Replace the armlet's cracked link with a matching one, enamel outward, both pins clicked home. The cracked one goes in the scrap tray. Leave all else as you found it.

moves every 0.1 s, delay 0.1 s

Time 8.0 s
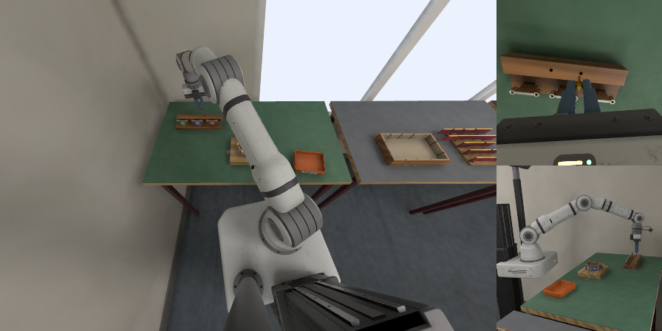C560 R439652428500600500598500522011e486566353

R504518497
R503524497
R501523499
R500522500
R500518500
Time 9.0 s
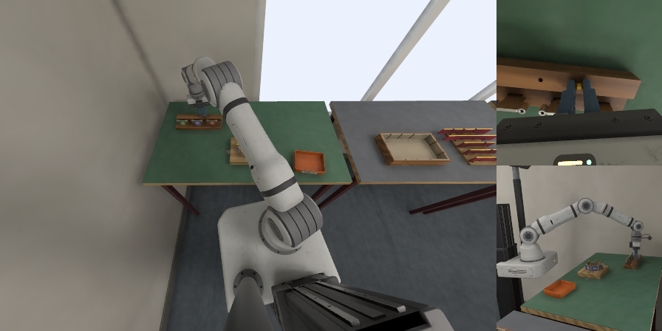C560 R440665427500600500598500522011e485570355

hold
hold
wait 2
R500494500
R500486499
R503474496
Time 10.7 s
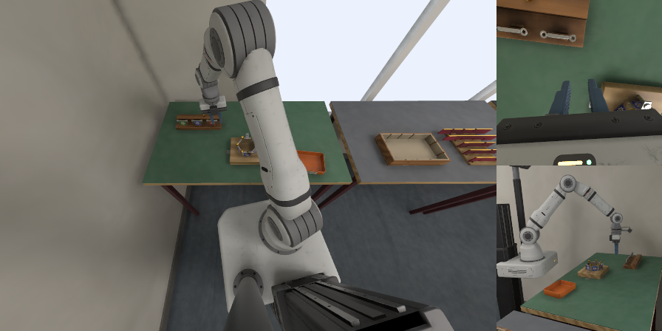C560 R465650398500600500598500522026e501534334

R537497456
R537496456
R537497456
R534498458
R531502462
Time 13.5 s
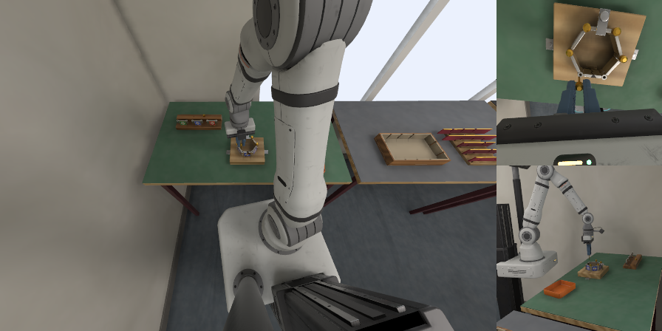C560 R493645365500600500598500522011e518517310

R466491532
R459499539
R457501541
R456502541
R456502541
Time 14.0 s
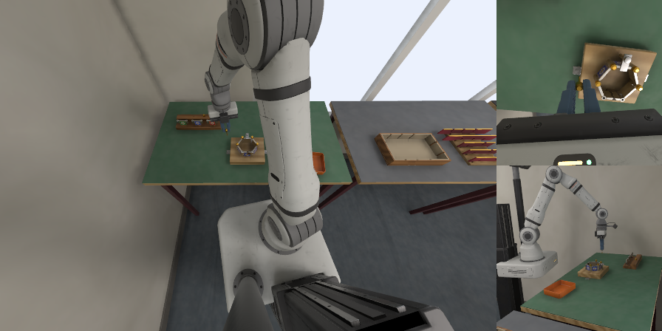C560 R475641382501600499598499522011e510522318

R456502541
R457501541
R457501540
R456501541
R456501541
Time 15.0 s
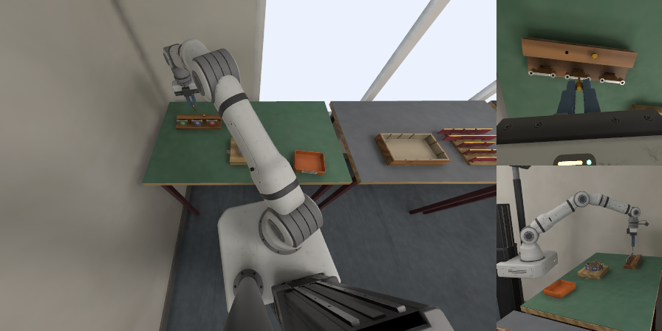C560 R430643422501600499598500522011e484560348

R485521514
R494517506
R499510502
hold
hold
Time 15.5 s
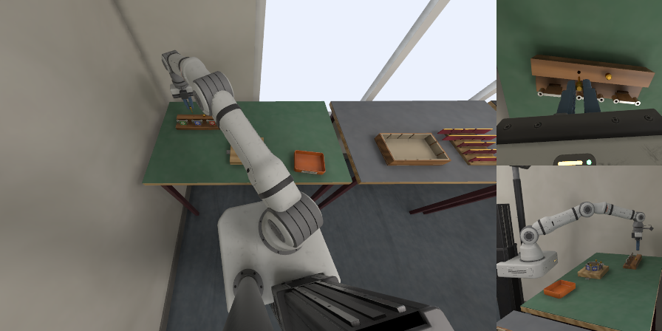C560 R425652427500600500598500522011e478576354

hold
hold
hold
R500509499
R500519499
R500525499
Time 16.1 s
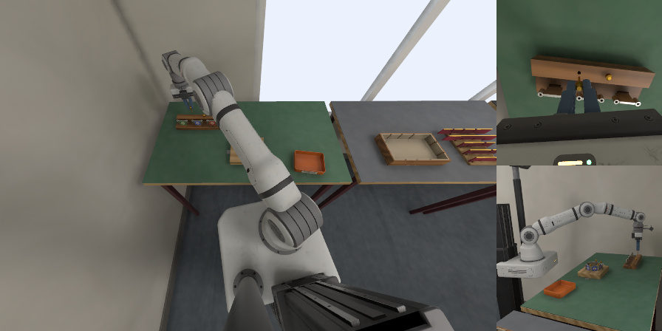C560 R425653427500600500598500522011e478576354

R500524500
R501521500
R500518500
R500511500
hold
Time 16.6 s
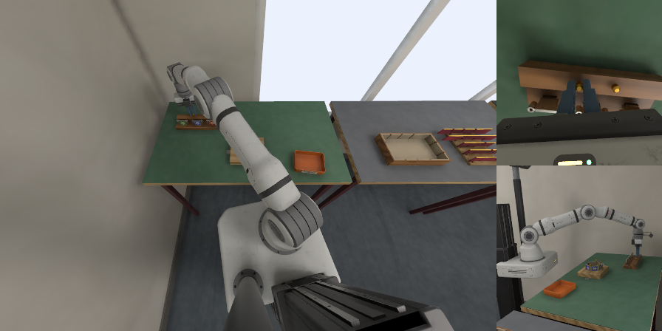C560 R425664427500600500598500522011e477581355

hold
R500501500500500500515
hold
hold
hold
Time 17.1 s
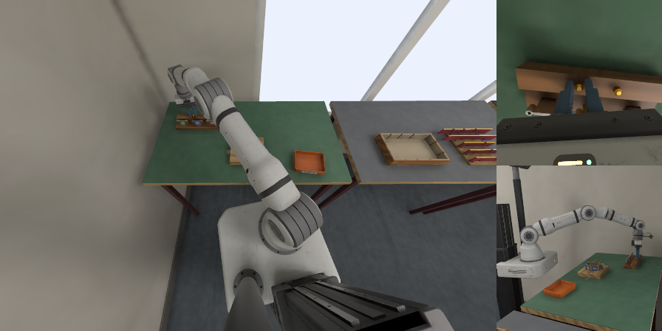C560 R425666427500600500598500522022e477582355

hold
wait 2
R500493499
R501485499
R505473496500498500500
R511466491500496500500
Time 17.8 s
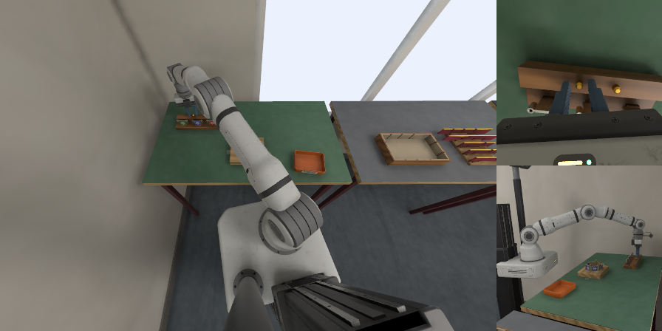C560 R425663427500600500598500522026e477580355

R523470480500491500500
R536481469500485500500
R546491460500478500500
R551496456500473500500
R552499454499470500500
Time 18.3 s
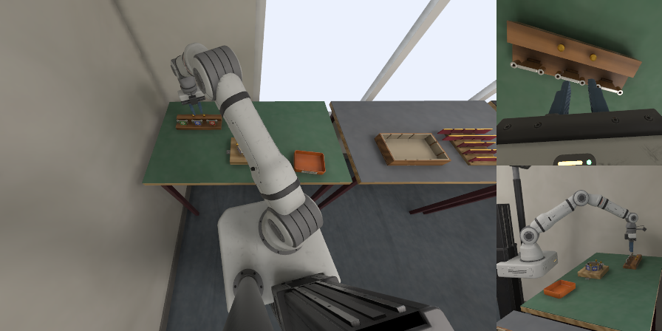C560 R438652416500600501591500541026e486555346

R552500454499470499500
R552500455499470499500
R552500454499470499500
R552499455499470500500
R552499455499470500500
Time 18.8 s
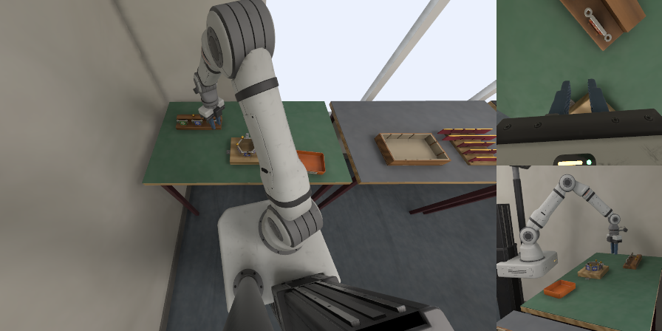C560 R465651394500600500558500582026e501533332

R552499455499470500500
R551500455500471499500
R548501458500475499500
R544504462499481499500
R532515472499488500500
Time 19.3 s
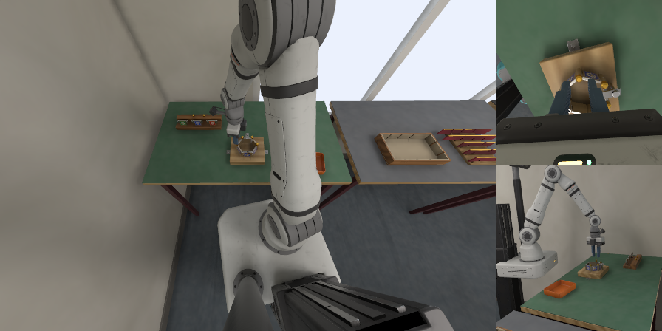C560 R491651371500600501511499599026e515521318

R520525483500494500500
R509529492
R503524498
R500514500
hold
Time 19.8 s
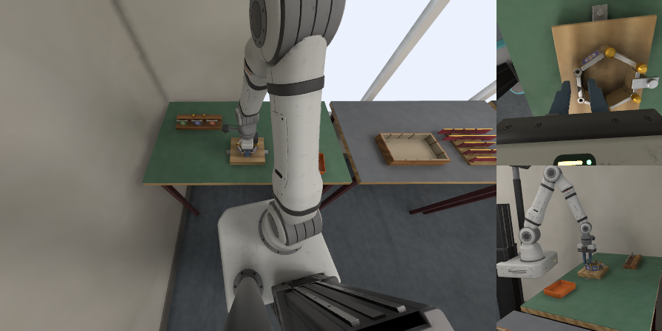C560 R501662363500600500499500600026e517522321

R500500500
hold
R500500500500500500474
hold
hold
hold
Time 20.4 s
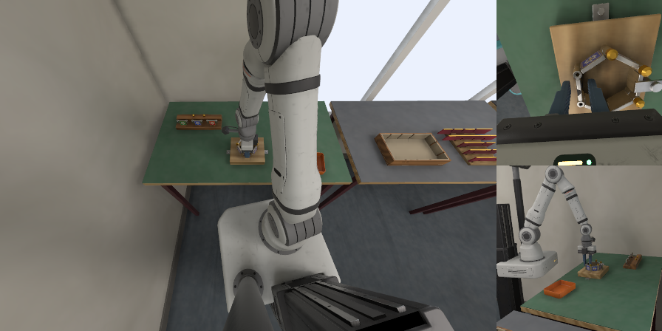C560 R501664363500600500500500600025e516523322

hold
hold
hold
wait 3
R500495500
R500489500
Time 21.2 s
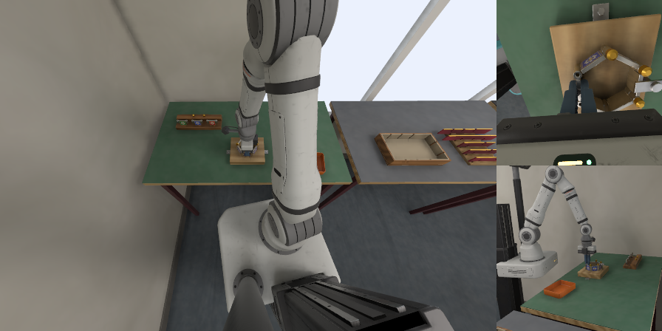C560 R501664363500600500500500600005e516523322

R500480500
R501472500
R507466500
R515466499
R530477497
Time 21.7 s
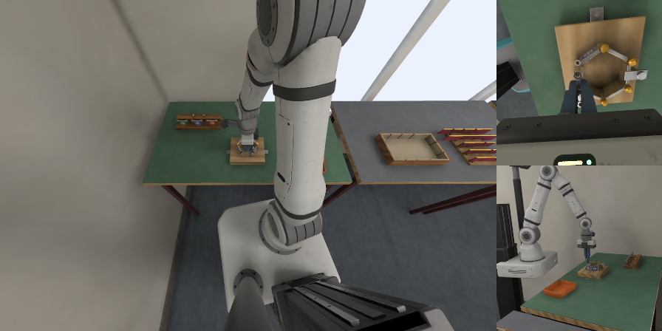C560 R502653363500600500499500600005e520518313

R543489496
R552497495
R555499495
R557500494
R557500494
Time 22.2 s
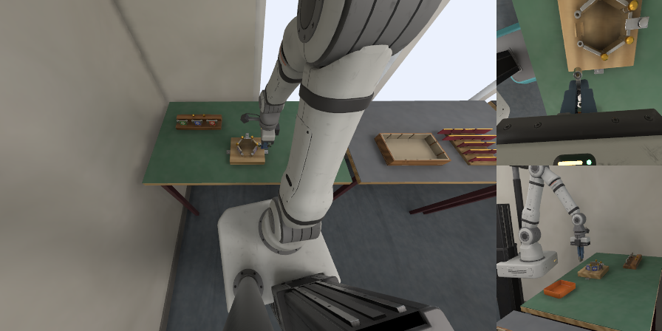C560 R523646361499600500500500600005e530514304

R557500495
R557500495
R557501495
R557502495499499499500
R555506495
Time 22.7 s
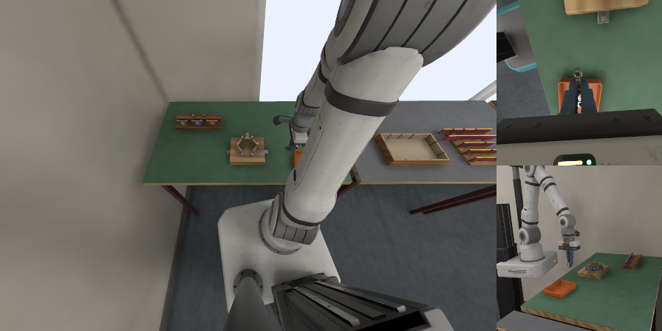C560 R552646359499600500500500600005e539514303

R551512496
R539523497
R526531498
R513530499
R505521500
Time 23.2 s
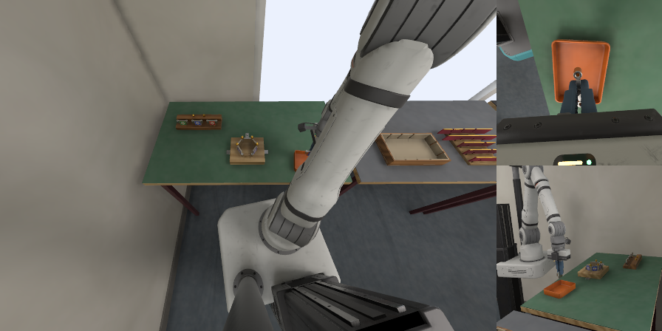C560 R574654357500600499499501600005e551518312

R501510499
hold
R500500500
hold
hold
hold
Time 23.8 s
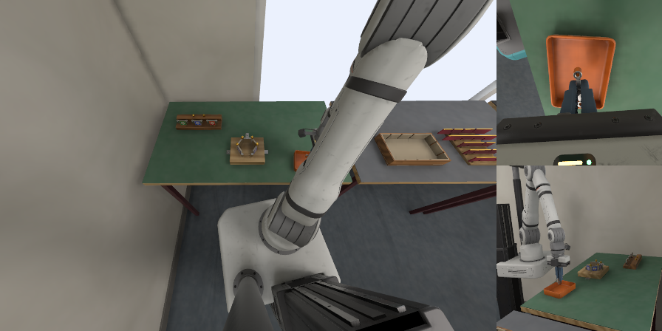C560 R576660357500600500499500600005e554521316

R500505500
R500511500
R500519500
R500523499
R500521499501500500500
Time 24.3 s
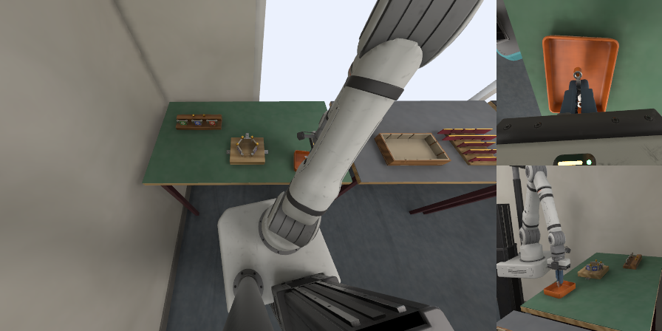C560 R576666357500600499499501600005e556523320

R500514500
R500506500
R500502500
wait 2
R500502500500500500521
hold
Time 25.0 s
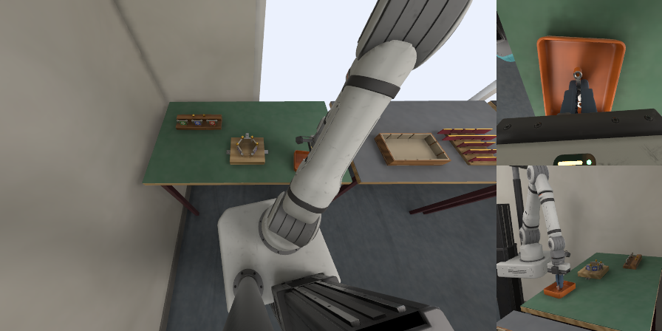C560 R576670357500600500499500600005e559526325

hold
hold
hold
hold
hold
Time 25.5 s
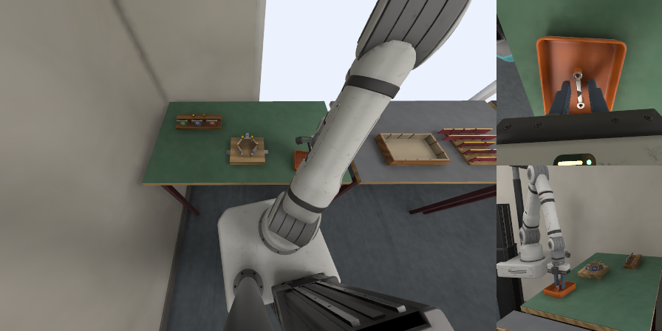C560 R576671357500600500499500600026e559527325

hold
R500491500
R499481501
R495467502
R488459505
R475462511
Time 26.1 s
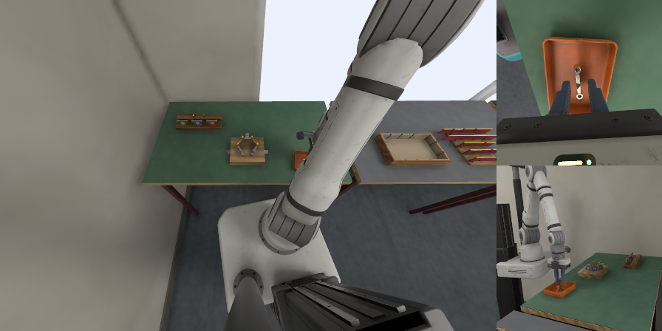C560 R574661358500600501499500600026e555523319

R461472516
R452486520
R447495522
R446500523
R445501523
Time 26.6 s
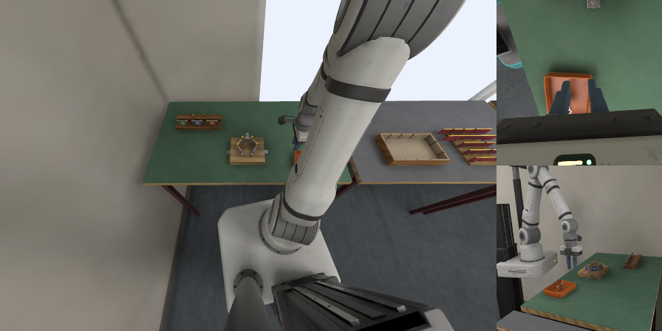C560 R552651366501600500499500600026e542517312

R445501523
R445501523
R445501523
R444501524
R444501524
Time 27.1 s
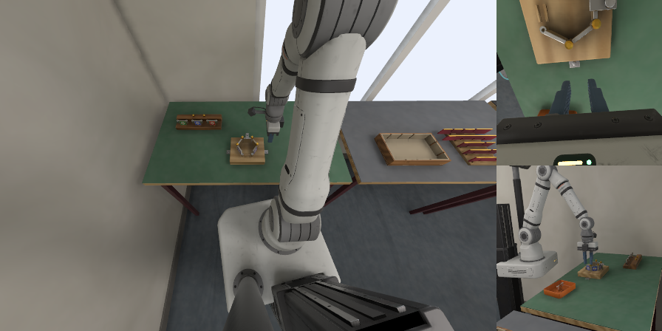C560 R524651378501600500499500600026e530520319

R445501524
R445501523
R445501523
R445501523
R445501524
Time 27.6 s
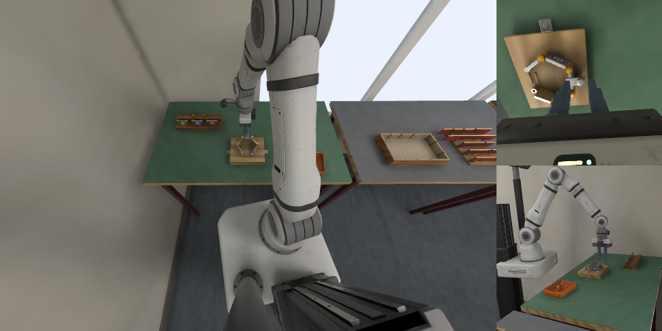C560 R496651389500600500499500600026e518525327

R445500524
R445500523
R445500522
R445501523
R445501523500500500500
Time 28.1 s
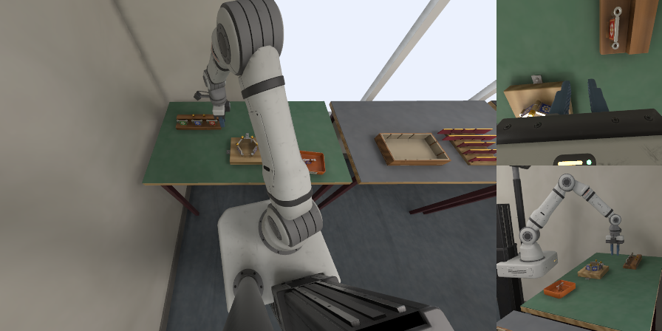C560 R468651400500600500499500600026e503535335

R445500523
R445500523
R447501522
R455508519
R465515514
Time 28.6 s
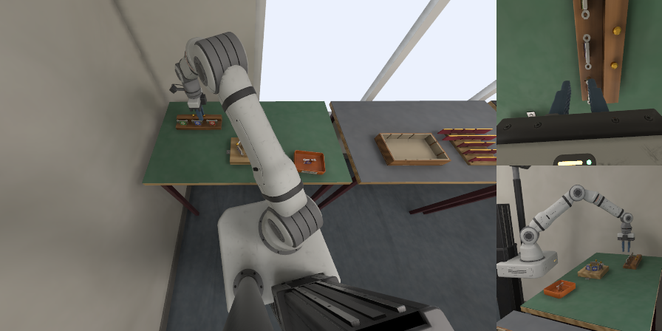C560 R440652412501600500499500600026e488550343

R480518509
R492516504
R499510501
hold
hold
